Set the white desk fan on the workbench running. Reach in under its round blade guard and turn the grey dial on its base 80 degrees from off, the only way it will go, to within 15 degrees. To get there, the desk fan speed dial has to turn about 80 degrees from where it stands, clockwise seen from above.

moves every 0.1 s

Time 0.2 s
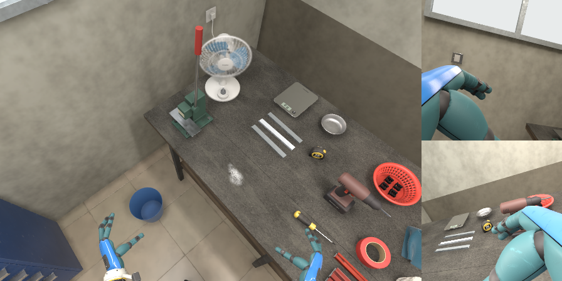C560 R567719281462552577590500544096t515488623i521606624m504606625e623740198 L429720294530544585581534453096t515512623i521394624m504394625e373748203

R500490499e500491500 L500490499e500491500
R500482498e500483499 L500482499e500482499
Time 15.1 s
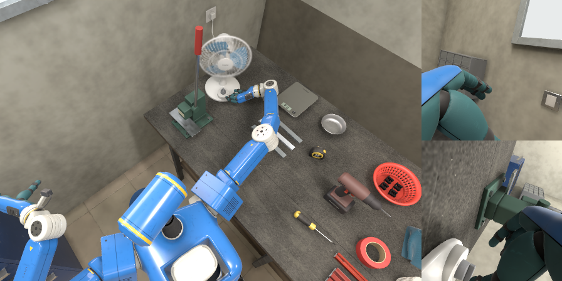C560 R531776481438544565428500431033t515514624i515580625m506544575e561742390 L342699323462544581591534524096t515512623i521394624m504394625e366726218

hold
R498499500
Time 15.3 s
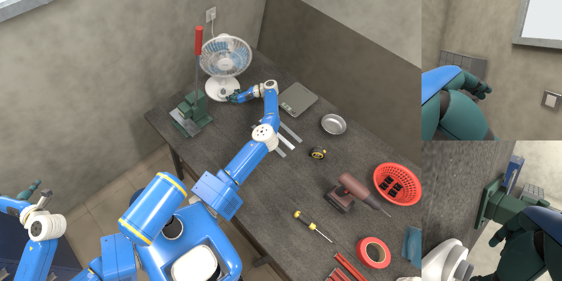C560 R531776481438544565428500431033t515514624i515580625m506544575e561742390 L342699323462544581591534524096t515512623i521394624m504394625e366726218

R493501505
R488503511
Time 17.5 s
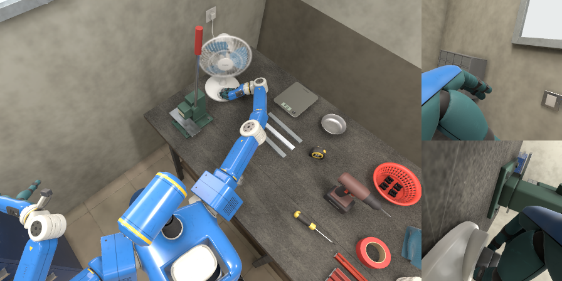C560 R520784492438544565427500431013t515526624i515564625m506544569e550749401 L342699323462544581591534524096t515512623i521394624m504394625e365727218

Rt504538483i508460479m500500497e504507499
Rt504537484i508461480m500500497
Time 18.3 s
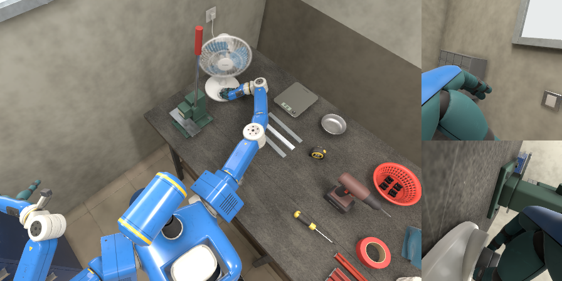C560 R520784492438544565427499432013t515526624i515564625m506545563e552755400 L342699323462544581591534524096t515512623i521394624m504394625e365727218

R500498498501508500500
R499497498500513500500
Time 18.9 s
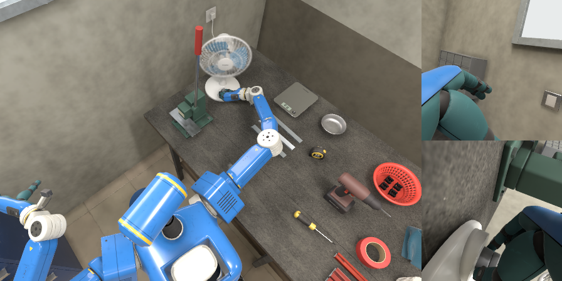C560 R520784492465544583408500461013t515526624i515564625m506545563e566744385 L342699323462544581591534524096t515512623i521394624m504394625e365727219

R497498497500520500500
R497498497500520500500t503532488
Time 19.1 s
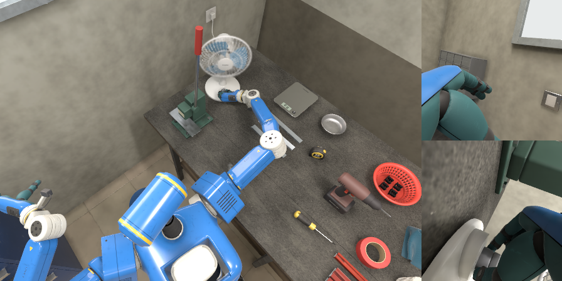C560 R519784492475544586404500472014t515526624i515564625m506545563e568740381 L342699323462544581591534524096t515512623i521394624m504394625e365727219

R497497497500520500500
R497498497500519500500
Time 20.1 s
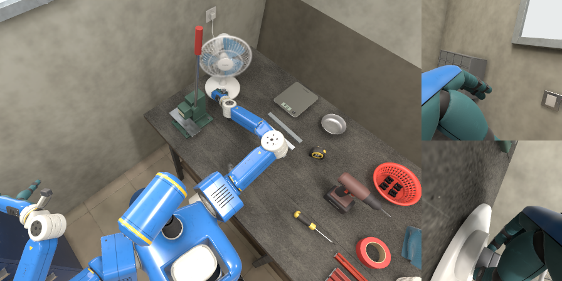C560 R519784492540544580410500544014t515526624i515564625m506545563e568735378 L342699323462544581591534524096t515512623i521394624m504394625e365727219

R497497498500516500500
R498497498500514500500
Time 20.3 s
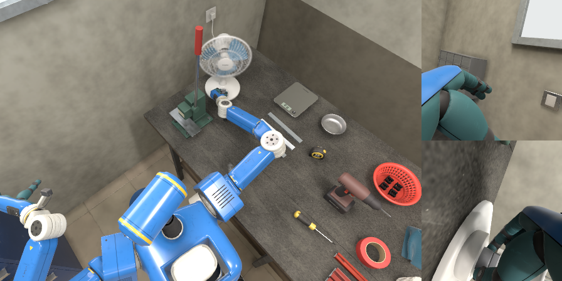C560 R519784492549544575416500554014t515526624i515564625m506545563e568740381 L342699323462544581591534524096t515512623i521394624m504394625e365727219

R498497498500512500500
R498497497500508500500
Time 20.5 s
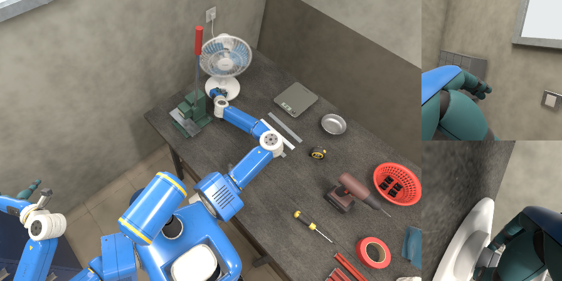C560 R519784492555544571421501561014t515526624i515564625m506545563e567744383 L342699323462544581591534524096t515512623i521394624m504394625e365727219

hold
hold
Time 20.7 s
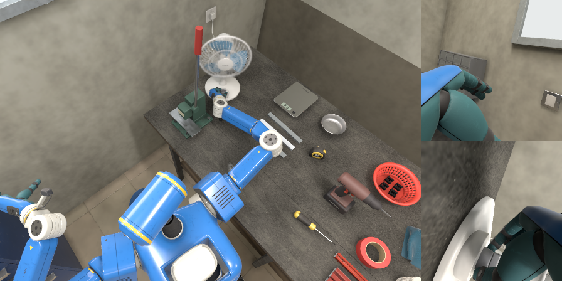C560 R519784492556544570422501562014t515526624i515564625m506545563e567745384 L342699323462544581591534524096t515512623i521394624m504394625e365727219

hold
hold
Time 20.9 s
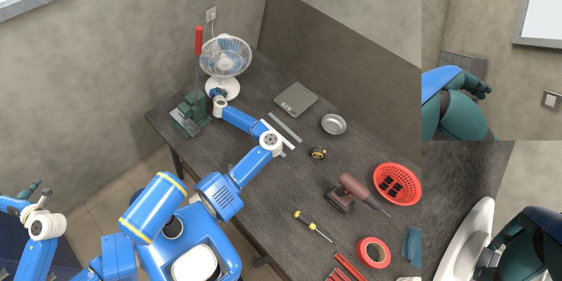C560 R519784492556544570422501562014t515526624i515564625m506545563e567745384 L342699323462544581591534524096t515512623i521394624m504394625e365727219

hold
hold
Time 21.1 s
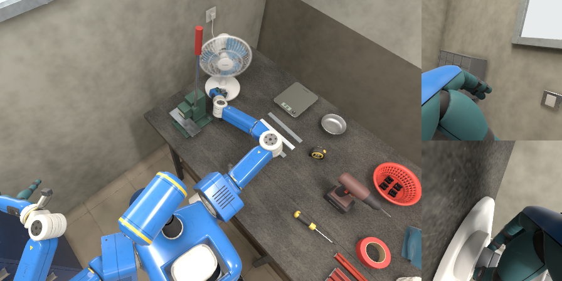C560 R519784492556544570422501562014t515526624i515564625m506545563e567745384 L342699323462544581591534524096t515512623i521394624m504394625e365727219

hold
hold
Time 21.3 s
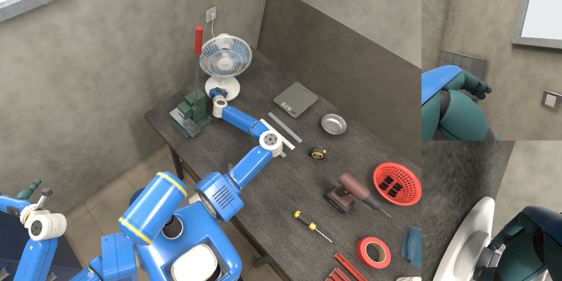C560 R519784492556544570422501562014t515526624i515564625m506545563e567745384 L342699323462544581591534524096t515512623i521394624m504394625e365727219

hold
hold
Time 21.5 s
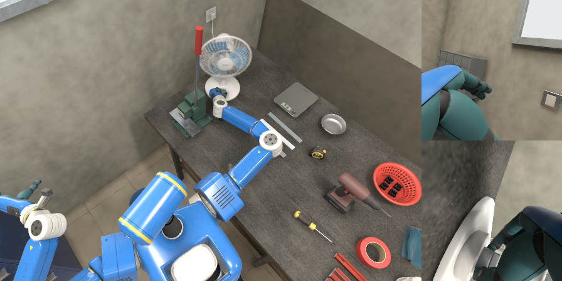C560 R519784492556544570422501562014t515526624i515564625m506545563e567745384 L342699323462544581591534524096t515512623i521394624m504394625e365727219

hold
hold
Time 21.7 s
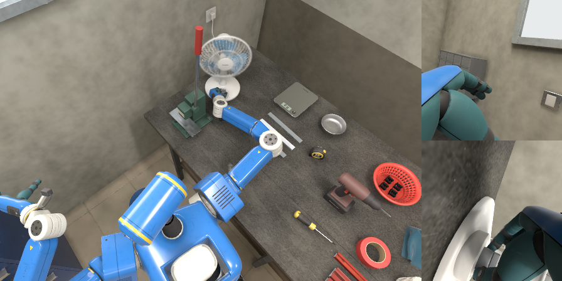C560 R519784492556544570422501562014t515526624i515564625m506545563e567745384 L342699323462544581591534524096t515512623i521394624m504394625e365727219

hold
hold
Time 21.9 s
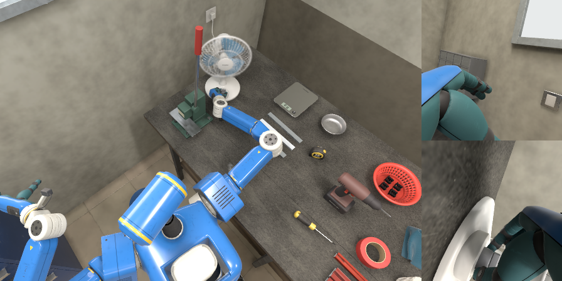C560 R519784492556544570422501562014t515526624i515564625m506545563e567745384 L342699323462544581591534524096t515512623i521394624m504394625e365727219

hold
hold
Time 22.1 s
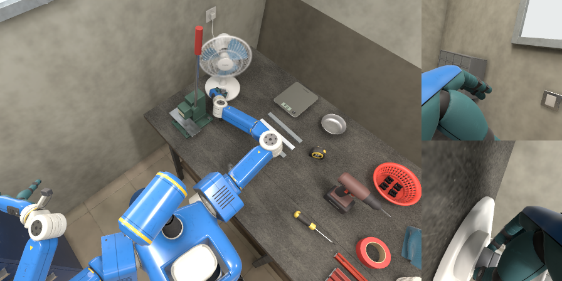C560 R519784492556544570422501562014t515526624i515564625m506545563e567745384 L342699323462544581591534524096t515512623i521394624m504394625e365727219

hold
hold
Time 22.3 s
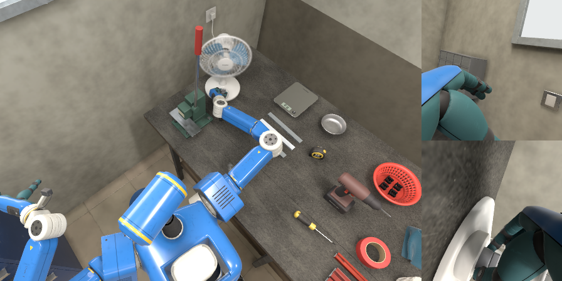C560 R519784492556544570422501562014t515526624i515564625m506545563e567745384 L342699323462544581591534524096t515512623i521394624m504394625e365727219

hold
Rt501520494i504478492
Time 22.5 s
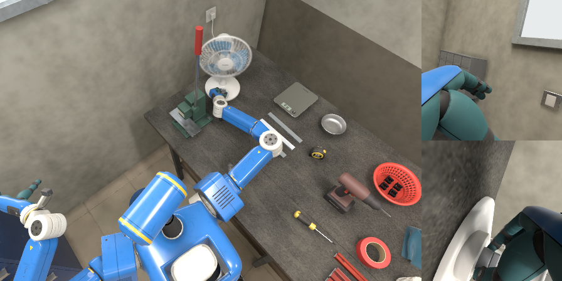C560 R519784492556544570422501562014t515526624i515564625m506545563e567745384 L342699323462544581591534524096t515512623i521394624m504394625e365727219

Rt500503499i500496499
Rt500498500i500502500
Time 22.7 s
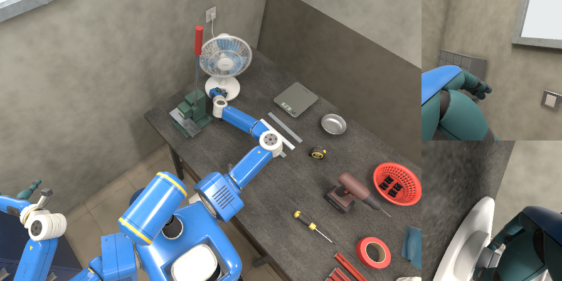C560 R519784492556544570422501562015t515525624i515566626m506545563e567745384 L342699323462544581591534524096t515512623i521394624m504394625e365727219

Rt500496500i500503500
Rt500493500i500507500m500500502
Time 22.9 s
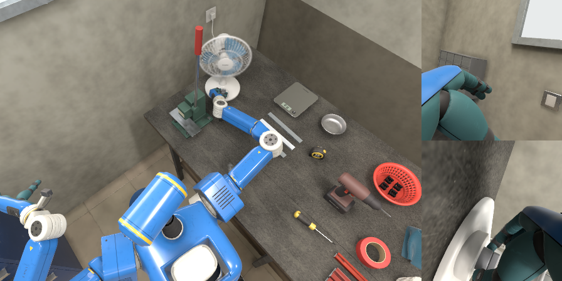C560 R519783492556544570422501562019t515523624i515569626m506545563e567745384 L342699323462544581591534524096t515512623i521394624m504394625e365727219

Rt500491500i500511499m500499506
Rt500494500m500498507
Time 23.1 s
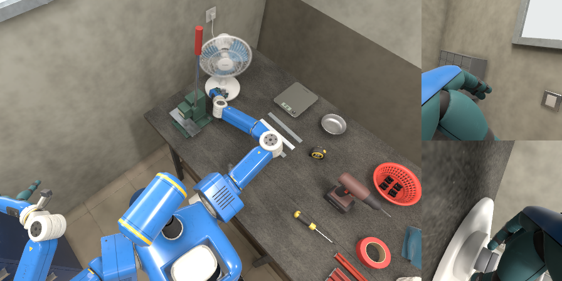C560 R519783491556544570421501562028t515517624i515576625m506544567e567745384 L342699323462544581591534524096t515512623i521394624m504394625e365727219

Ri500504500m500499507
Rm500500505
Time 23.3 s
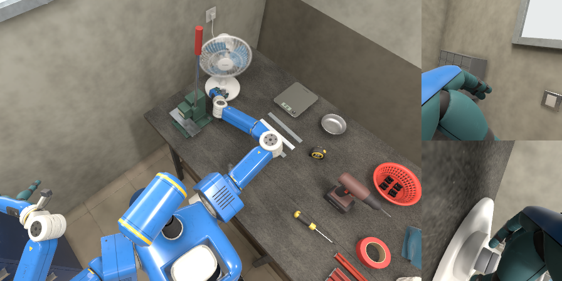C560 R519783491556544570421501562030t515516624i515578625m506543571e567745384 L342699323462544581591534524096t515512623i521394624m504394625e365727219

Rt500501500m500500504
R499497498t500495500i500504500m500500502
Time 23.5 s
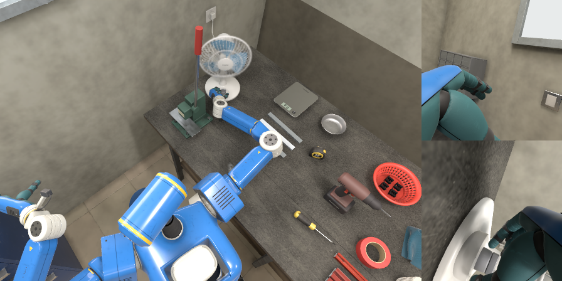C560 R519783491556544570421501562030t515516624i515578626m506543573e567745384 L342699323462544581591534524096t515512623i521394624m504394625e365727219

R498495494
R498490487
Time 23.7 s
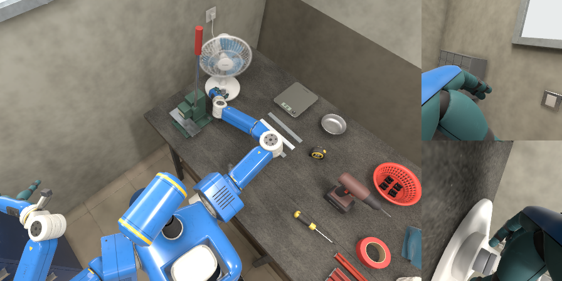C560 R518783491556544570421501562034t515513624i515581626m506543574e567744384 L342699323462544581591534524096t515512623i521394624m504394625e365727219

R499485476
R502483467
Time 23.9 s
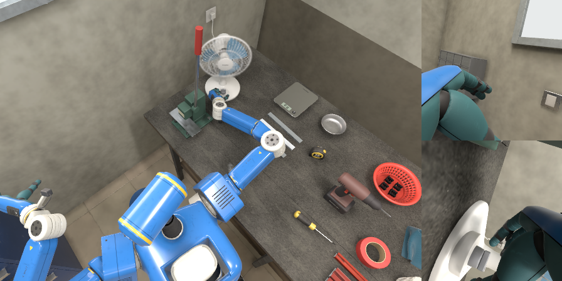C560 R518779485556544570421500562036t515511624i515582625m506543574e568739381 L342699323462544581591534524096t515512623i521394624m504394625e365727219

R508484462
R513487462
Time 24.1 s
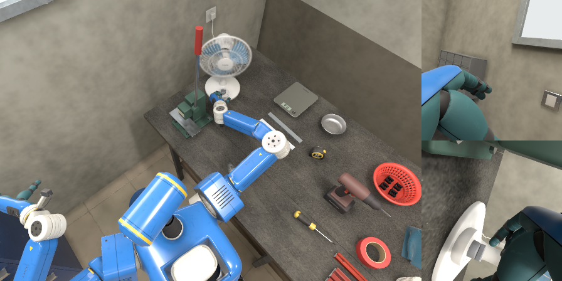C560 R519777479556544570421500562036t515511624i515582625m506543574e567728374 L342699323462544581591534524096t515512623i521394624m504394625e365727219

R515490463
R516493466
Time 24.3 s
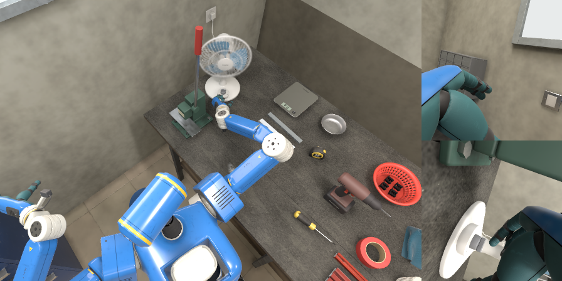C560 R523775469556544571421500562036t515511624i515582625m506543574e566718366 L342699323462544581591534524096t515512623i521394624m504394625e365727219

R516494469
R516495473
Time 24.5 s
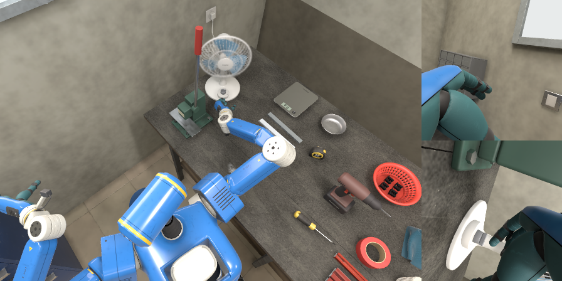C560 R526774464556544571421500562036t515511624i515582625m506543574e565712358 L342699323462544581591534524096t515512623i521394624m504394625e365727219

R514496479500501500500
R510497484
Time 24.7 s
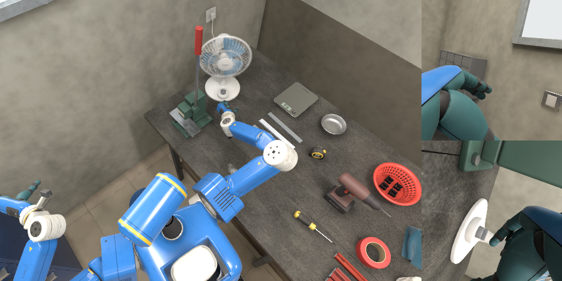C560 R529773459556544570422500562036t515511624i515582625m506543574e564709353 L342699323462544581591534524096t515512623i521394624m504394625e365727219

R505498492
hold
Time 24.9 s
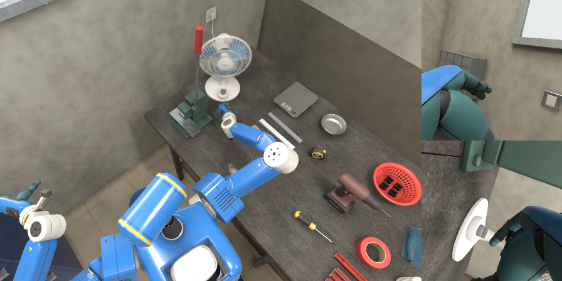C560 R530773457556544570422500562036t515511624i515582625m506543574e564708350 L342699323462544581591534524096t515512623i521394624m504394625e365727219

R500500500500500500500
hold
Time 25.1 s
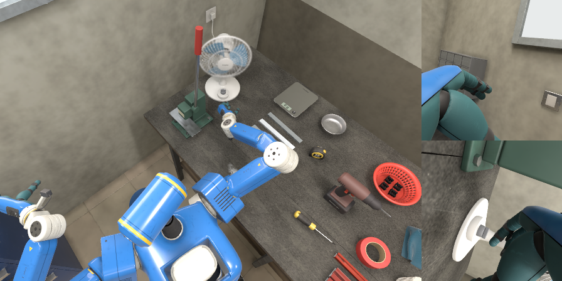C560 R530773457556544570422500562036t515511624i515582625m506543574e564709350 L342699323462544581591534524096t515512623i521394624m504394625e365727219

hold
R501498499
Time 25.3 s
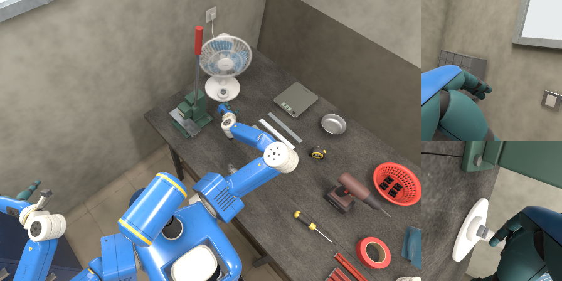C560 R530773457556544570422500562036t515511624i515582625m506543574e564709350 L342699323462544581591534524096t515512623i521394624m504394625e365727219

hold
hold
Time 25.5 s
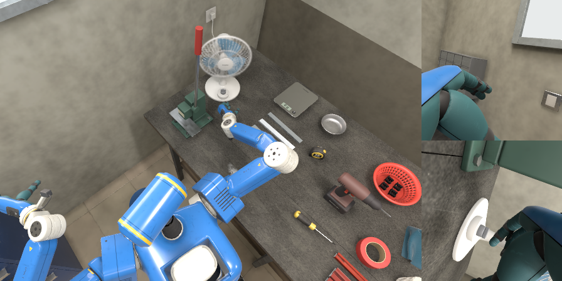C560 R530773457556544570422500562036t515511624i515582625m506543574e564709350 L342699323462544581591534524096t515512623i521394624m504394625e365727219

hold
hold
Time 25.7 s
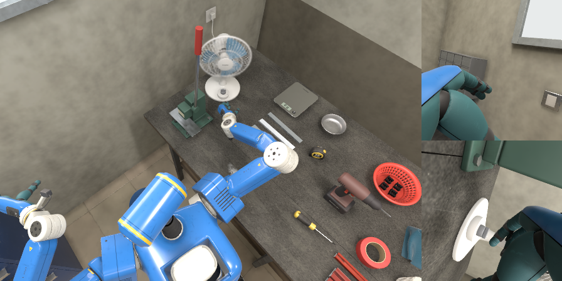C560 R530773457556544570422500562036t515511624i515582625m506543574e564709350 L342699323462544581591534524096t515512623i521394624m504394625e365727219

hold
hold
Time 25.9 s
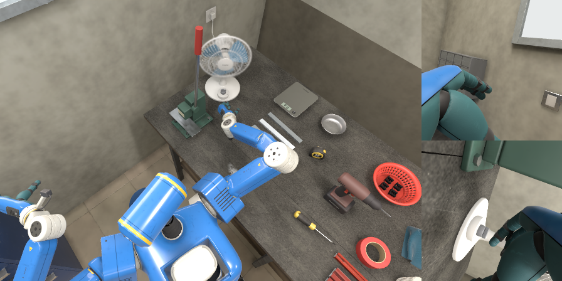C560 R530773457556544570422500562036t515511624i515582625m506543574e564709350 L342699323462544581591534524096t515512623i521394624m504394625e365727219

hold
hold
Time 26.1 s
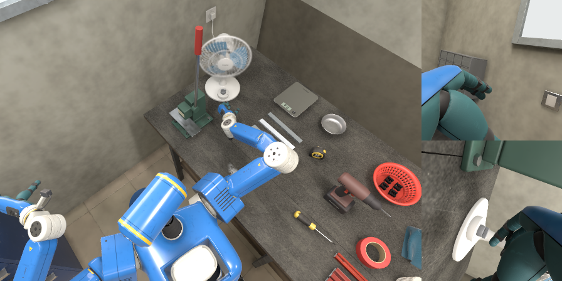C560 R530773457556544570422500562036t515511624i515582625m506543574e564709350 L342699323462544581591534524096t515512623i521394624m504394625e365727219

hold
hold
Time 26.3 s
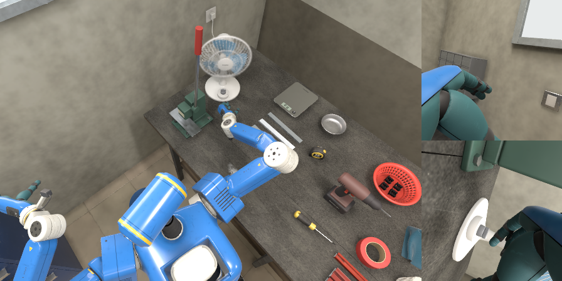C560 R530773457556544570422500562036t515511624i515582625m506543574e564709350 L342699323462544581591534524096t515512623i521394624m504394625e365727219

hold
hold
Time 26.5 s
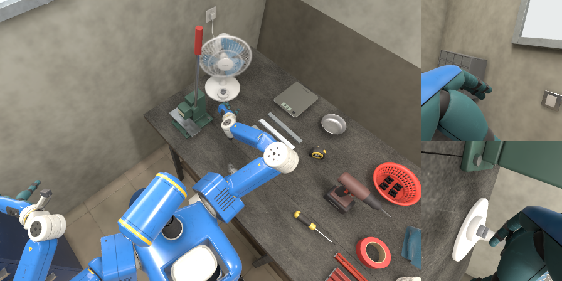C560 R530773457556544570422500562036t515511624i515582625m506543574e564709350 L342699323462544581591534524096t515512623i521394624m504394625e365727219

hold
hold
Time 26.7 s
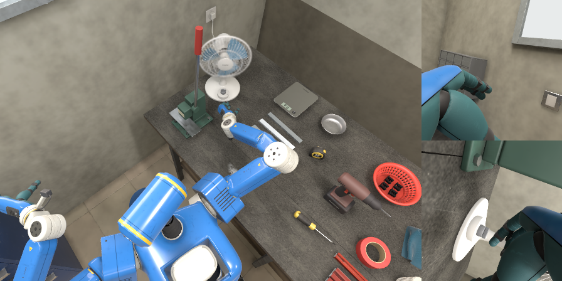C560 R530773457556544570422500562036t515511624i515582625m506543574e564709350 L342699323462544581591534524096t515512623i521394624m504394625e365727219

hold
hold
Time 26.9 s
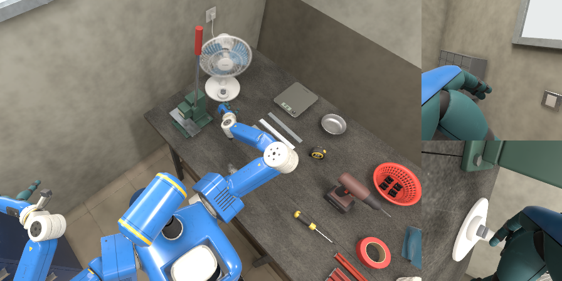C560 R530773457556544570422500562036t515511624i515582625m506543574e564709350 L342699323462544581591534524096t515512623i521394624m504394625e365727219

hold
hold
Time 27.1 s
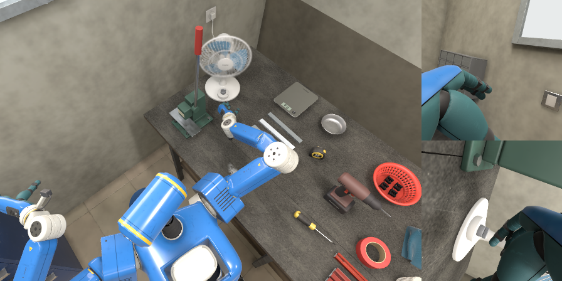C560 R530773457556544570422500562036t515511624i515582625m506543574e564709350 L342699323462544581591534524096t515512623i521394624m504394625e365727219

hold
hold
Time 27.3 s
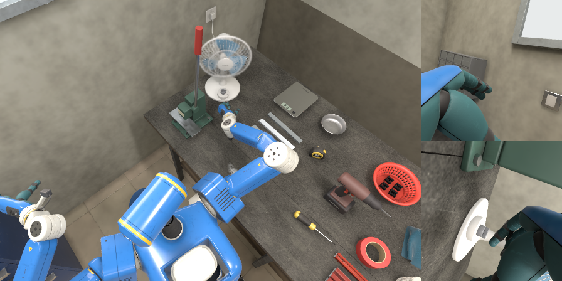C560 R530773457556544570422500562036t515511624i515582625m506543574e564709350 L342699323462544581591534524096t515512623i521394624m504394625e365727219

hold
hold
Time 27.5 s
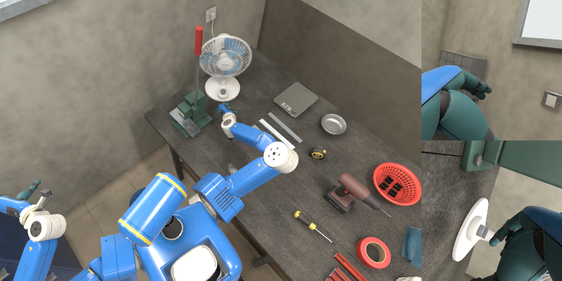C560 R530773457556544570422500562036t515511624i515582625m506543574e564709350 L342699323462544581591534524096t515512623i521394624m504394625e365727219

hold
hold
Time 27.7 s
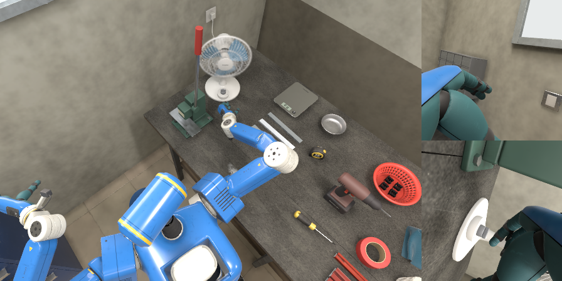C560 R530773457556544570422500562036t515511624i515582625m506543574e564709350 L342699323462544581591534524096t515512623i521394624m504394625e365727219

hold
hold
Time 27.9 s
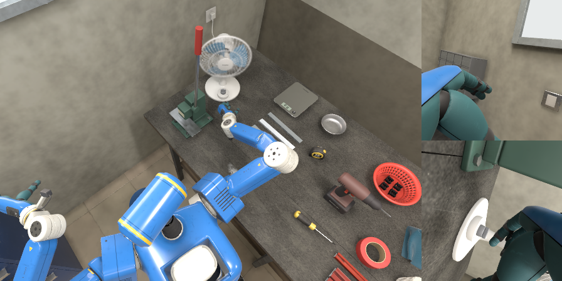C560 R530773457556544570422500562036t515511624i515582625m506543574e564709350 L342699323462544581591534524096t515512623i521394624m504394625e365727219

hold
hold
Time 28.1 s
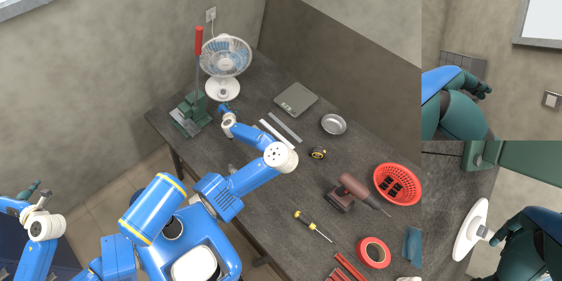C560 R530773457556544570422500562036t515511624i515582625m506543574e564709350 L342699323462544581591534524096t515512623i521394624m504394625e365727219

done
